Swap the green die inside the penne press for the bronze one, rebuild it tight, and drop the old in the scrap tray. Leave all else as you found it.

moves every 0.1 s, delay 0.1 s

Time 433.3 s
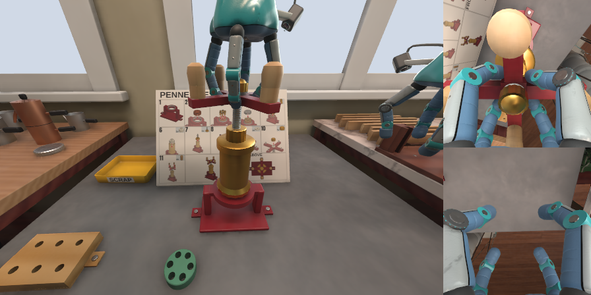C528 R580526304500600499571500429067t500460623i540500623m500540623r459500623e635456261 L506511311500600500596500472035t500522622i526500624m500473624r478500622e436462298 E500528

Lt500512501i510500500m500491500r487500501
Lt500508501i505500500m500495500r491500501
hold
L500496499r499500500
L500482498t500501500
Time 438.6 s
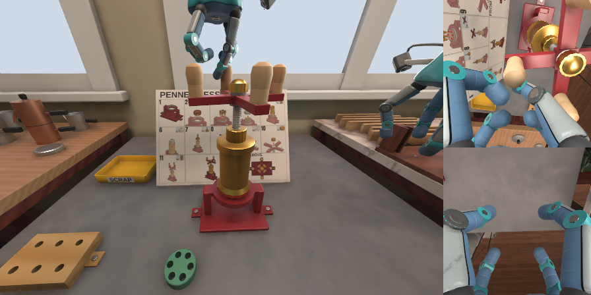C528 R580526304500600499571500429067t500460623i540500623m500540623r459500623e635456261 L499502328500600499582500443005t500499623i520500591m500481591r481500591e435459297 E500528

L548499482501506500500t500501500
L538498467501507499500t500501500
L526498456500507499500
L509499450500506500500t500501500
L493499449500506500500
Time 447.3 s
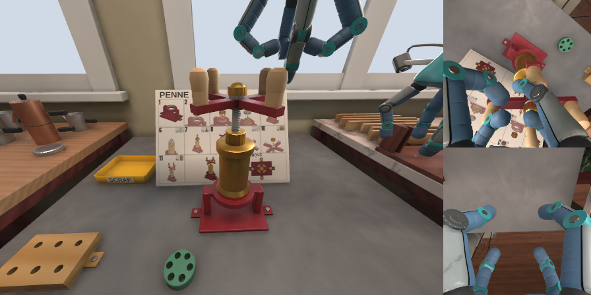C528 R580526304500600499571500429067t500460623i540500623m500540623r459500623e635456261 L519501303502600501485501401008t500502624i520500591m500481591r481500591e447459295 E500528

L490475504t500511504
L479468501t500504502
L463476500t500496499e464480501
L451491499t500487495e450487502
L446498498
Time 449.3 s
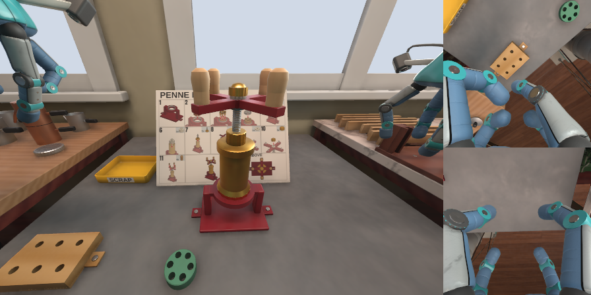C528 R580526304500600499571500429067t500460623i540500623m500540623r459500623e635456261 L443514292499600501599501511006t500500623i520500591m500481591r481500591e374457272 E500528

L521545479500451500500
L522544480500451500500
L524543482500451500500
L527543484500451500500
L531541489500451500500
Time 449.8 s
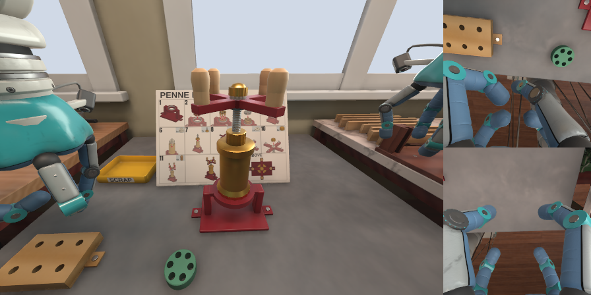C528 R580526304500600499571500429067t500460623i540500623m500540623r459500623e635456261 L456540282498600499551501586006t500500623i520500591m500481591r481500591e384473283 E500528

L535538494500454500500
L538534498500472500500
L539531501501490500500
L533525503e534519507
L524517503
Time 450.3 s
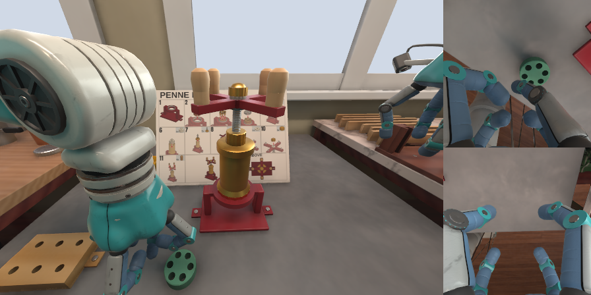C528 R580526304500600499571500429067t500460623i540500623m500540623r459500623e635456261 L476560281499600499500501600006t500500623i520500591m500481591r481500591e404494290 E500528

L512508501
hold
L500499499
hold
Lt500501500r500500501
Lt500511504i503500510m500497509r497500510
Lt500534508i517500526m500483526r483500526
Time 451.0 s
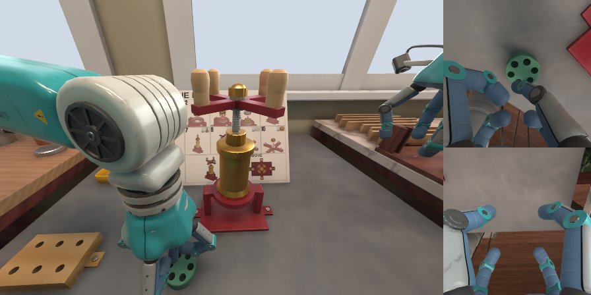C528 R580526304500600499571500429067t500460623i540500623m500540623r459500623e635456261 L481564281499600499501501600007t500501623i520500591m500481592r480500591e411498292 E500528

Lt500553505i539500532m500461532r461500532
Lt500555497i547500521m500453521r453500521
Lt500541492i534500507m500466507r466500507
Li519500499m500481499r481500499
hold
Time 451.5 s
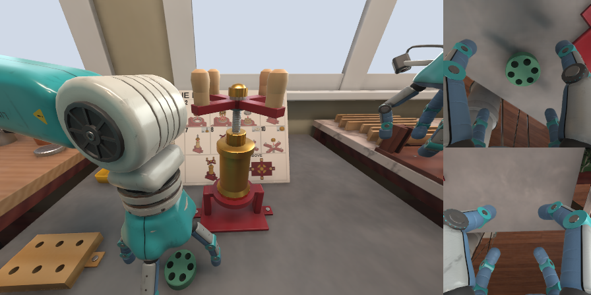C528 R580526304500600499571500429067t500460623i540500623m500540623r459500623e635456261 L481564281499600499501501600114t500563627i565500625m500435625r435500625e411498292 E500528

Lm500496499
L500500500t500496500i496500500m500504500r504500500
L502505501t500486500i488500500m500512500r512500500
L503512502500500499500
L503518503t500491499i490500499m500510499r510500499
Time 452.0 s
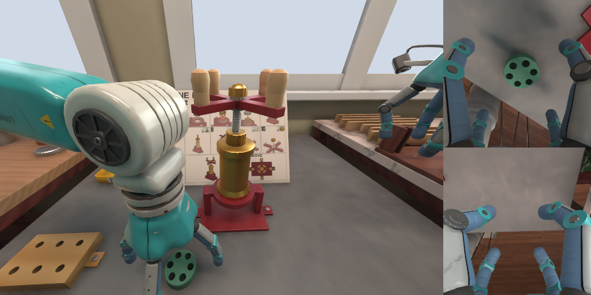C528 R580526304500600499571500429067t500460623i540500623m500540623r459500623e635456261 L481566282499600499501501600113t500563624i564500624m500436624r436500624e412498291 E500528

L502520502501500499500t500495499i490500499m500510499r510500499
L501517500t500496500i489500500m500511500r511500500
L501513500t500496500i488500500m500512500r512500500
L500507500t500494500i488500500m500512500r512500500
L500501499t500493500i494500500m500505500r505500500
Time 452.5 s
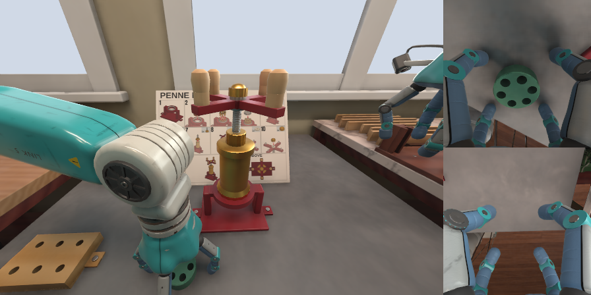C528 R580526304500600499571500429067t500460623i540500623m500540623r459500623e635456261 L482575283500600500501500600088t500554623i549500623m500452623r452500623e412504289 E500528

Lt500492500i495500500m500505500r505500500
Lt500491500i495500500m500504500r505500500
Lt500499500m500505500
Lt500495500i495500500m500505500r505500500
Lt500495500i495500500m500505500r505500500
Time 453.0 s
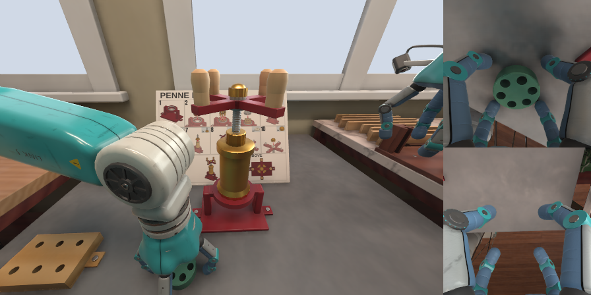C528 R580526304500600499571500429067t500460623i540500623m500540623r459500623e635456261 L482575283500600500501500600072t500544623i545500623m500459623r458500623e413504289 E500528

Lt500495500i495500500m500505500r505500500
Lt500495500i495500500m500505500r505500500
Lt500495500i495500500m500505500r505500500
Lt500495500i495500500m500505500r505500500
Lt500495500i495500500m500505500r505500500
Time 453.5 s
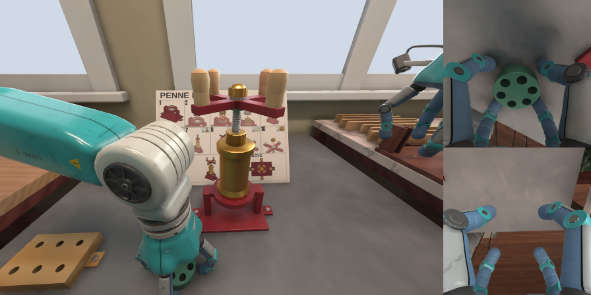C528 R580526304500600499571500429067t500460623i540500623m500540623r459500623e635456261 L482575283500600500501500600058t500536623i541500623m500465623r463500623e413504289 E500528

Lt500495500i495500500m500505500r505500500
Lt500495500i495500500m500505500r505500500
Lt500495500i495500500m500505500r505500500
Lt500499500i495500500m500501500r505500500
Li495500500r505500500
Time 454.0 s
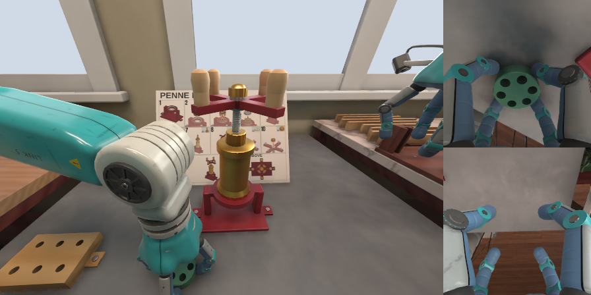C528 R580526304500600499571500429067t500460623i540500623m500540623r459500623e635456261 L482575283500600500501500600049t500531624i535500623m500469624r469500623e412504289 E500528

Li495500501r501500500
hold
Lt500487496i484500495m500518494r518500494
Lt500473487i466500482m500536480r537500479
Lt500463477i453500465m500548464r548500462
L500499499t500464476m500547463r547500462
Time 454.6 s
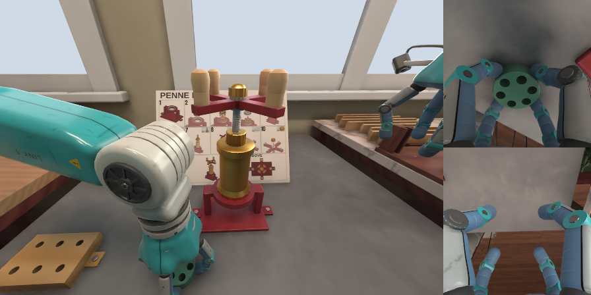C528 R580526304500600499571500429067t500460623i540500623m500540623r459500623e635456261 L482575283500600500501500600045t500529623i531500623m500470623r472500623e413504289 E500528

L500490499t500465477m500547464
L499479500r546500463
L492470505
L482466511500501500500
L470475520500505500500
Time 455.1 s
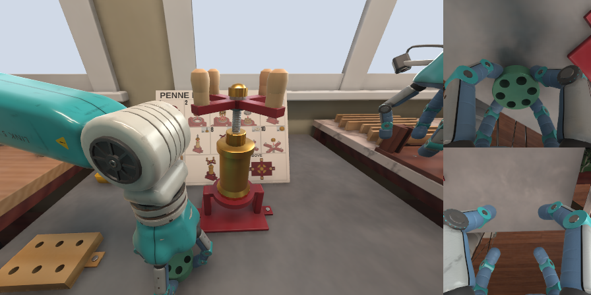C528 R580526304500600499571500429067t500460623i540500623m500540623r459500623e635456261 L481568284500600500501500600044t500528622i530500622m500471622r473500622e410500290 E500528

L460489526500510500500
L456497528500513500500e460480488
L455499529500514500500e463481486
L455499529500514500500e468482485
L456498529501513500500e473484485
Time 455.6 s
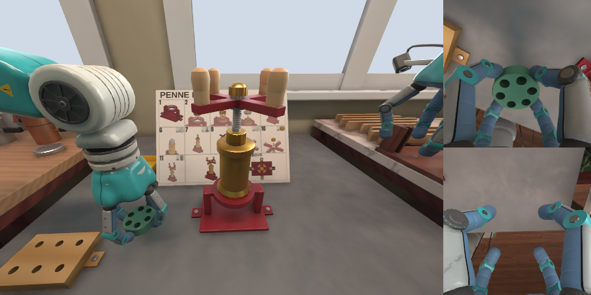C528 R580526304500600499571500429067t500460623i540500623m500540623r459500623e635456261 L459562297500600499519501598044t500528622i530500622m500471622r473500622e391488286 E500528

L457498531501513500500
L460499533500514500500
L463499537500514500500
L467499541501514500500
L472500544501514500500
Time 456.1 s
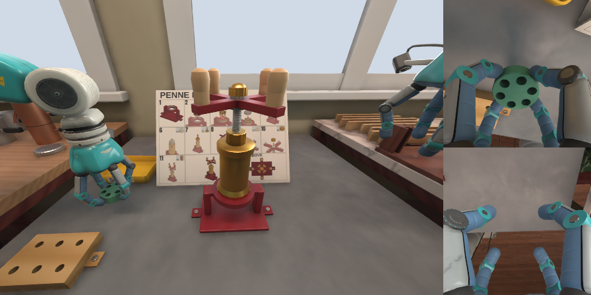C528 R580526304500600499571500429067t500460623i540500623m500540623r459500623e635456261 L436562315500600499543501590044t500528622i530500622m500471622r473500622e380482279 E500528

L477501547501513501500
L482501548501513501500
L487501548501513500500
L491500541500509500500
L494500531500504501500
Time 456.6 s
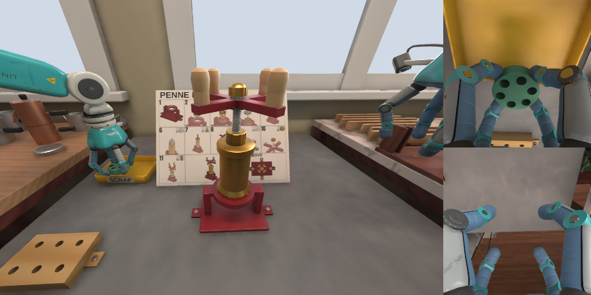C528 R580526304500600499571500429067t500460623i540500623m500540623r459500623e635456261 L424564341501600500564500577044t500528622i530500622m500471622r473500622e388485284 E500528

L496499517
L499498505501501500500
hold
L500497499501500500500
hold
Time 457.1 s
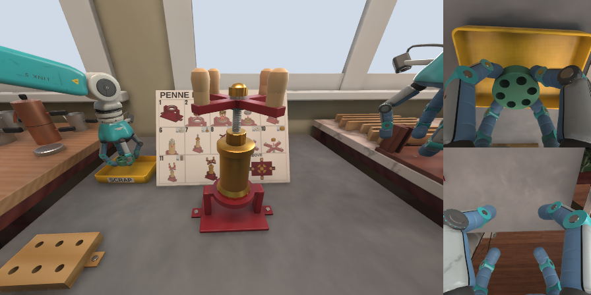C528 R580526304500600499571500429067t500460623i540500623m500540623r459500623e635456261 L422564350500600499567500574044t500528622i530500622m500471622r473500622e395487288 E500528

L500499499
L500505499
L500514499
L500517499
L500516499
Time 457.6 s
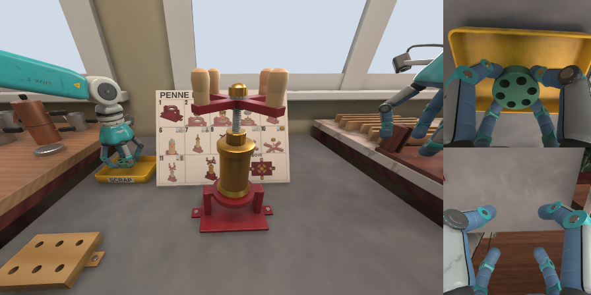C528 R580526304500600499571500429067t500460623i540500623m500540623r459500623e635456261 L422568350500600500567500574044t500528622i530500622m500471622r473500622e396489288 E500528

L500509499
hold
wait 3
L500497500
hold
hold
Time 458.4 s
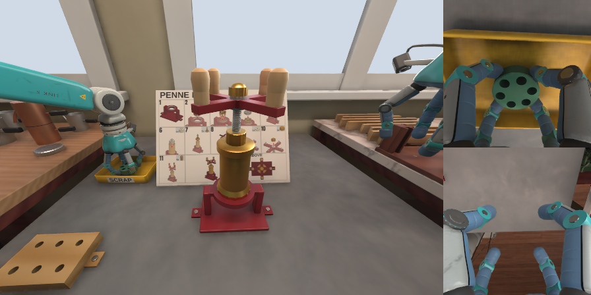C528 R580526304500600499571500429067t500460623i540500623m500540623r459500623e635456261 L422573350500600500567500574044t500528622i530500622m500471622r473500622e397492288 E500528

hold
L500499499
L500501499
L500503499t500466478i454499466m499547464r546499463
L500504499
L500498499
hold
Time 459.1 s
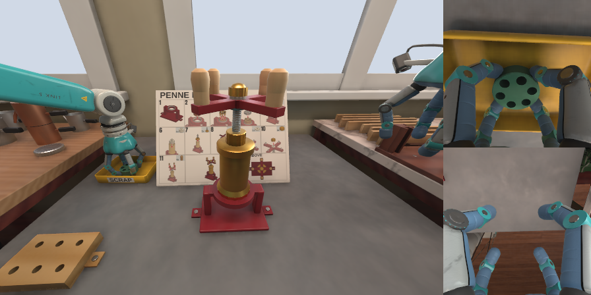C528 R580526304500600499571500429067t500460623i540500623m500540623r459500623e635456261 L422574350500600500567500574044t500528622i530500622m500471622r473500622e398493288 E500528

hold
Li454499465m499547464r546499463
Li454499465m499547464r546499463
Li454499465m499547464r546499463
Lt500469483i458499473m499543472r542499471
Lt500486495i479499492m500521492r521499492
Lt500501500i500500501m500500501r500500501
Lt500502500i501500500m500499500r499500500
Lt500502500i502500500m500498500r498500500
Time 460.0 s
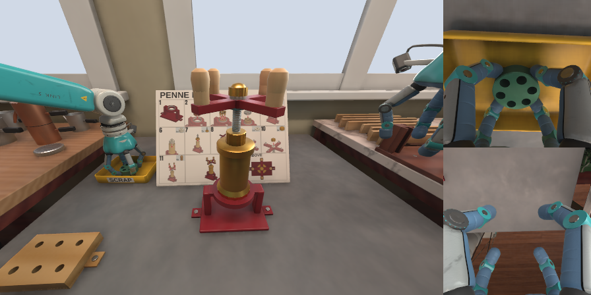C528 R580526304500600499571500429067t500460623i540500623m500540623r459500623e635456261 L422574350500600500567500574046t500529623i531500623m500470623r472500623e398493288 E500528

Lt500503499i503500499m500497499r497500499
Lt500504500i504500500m500496500r494500500
Lt500504500i504500500m500495500r493500500
Li501500500m500497500r495500500
L500491499
L500482499
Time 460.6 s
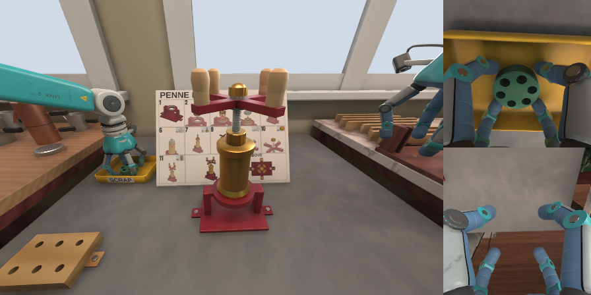C528 R580526304500600499571500429067t500460623i540500623m500540623r459500623e635456261 L422574350500600500567500574057t500535623i536500623m500465623r465500623e398493288 E500528

L500470499
L500462497r501500500
L500460488
L500465475
L499475462
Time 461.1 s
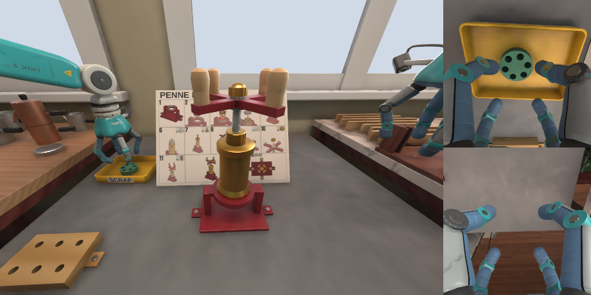C528 R580526304500600499571500429067t500460623i540500623m500540623r459500623e635456261 L422558348500600500567500574058t500536623i536500623m500464623r464500623e391483286 E500528

L500485455
L500491454
L500493456499500499500
L500494463
L500495472
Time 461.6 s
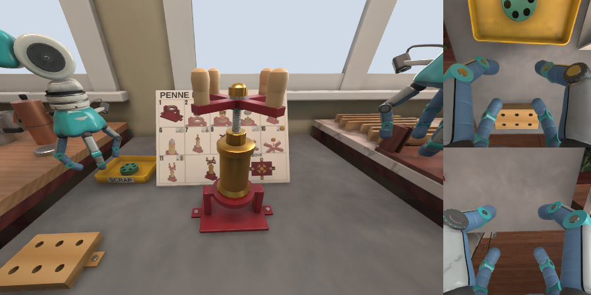C528 R580526304500600499571500429067t500460623i540500623m500540623r459500623e635456261 L422550328500600501567500574058t500536623i536500623m500464623r464500623e375475275 E500528

L500496483
hold
hold
hold
hold
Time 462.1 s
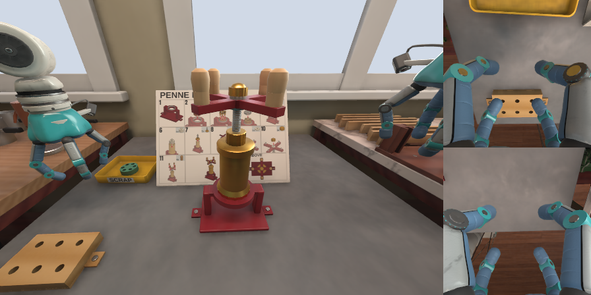C528 R580526304500600499571500429067t500460623i540500623m500540623r459500623e635456261 L422549318500600500567500574059t500536623i536500623m500464623r464500623e371473271 E500528

hold
hold
hold
hold
L500499499
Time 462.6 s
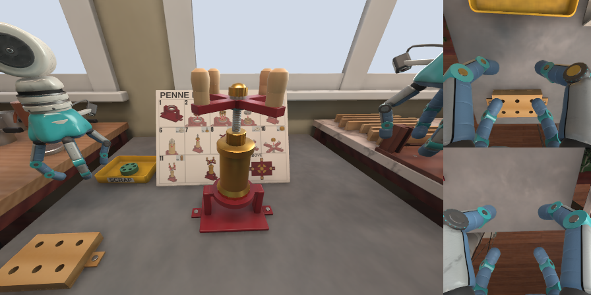C528 R580526304500600499571500429067t500460623i540500623m500540623r459500623e635456261 L422549318501600500567500574059t500536623i536500623m500464623r464500623e372473271 E500528

hold
hold
hold
hold
hold
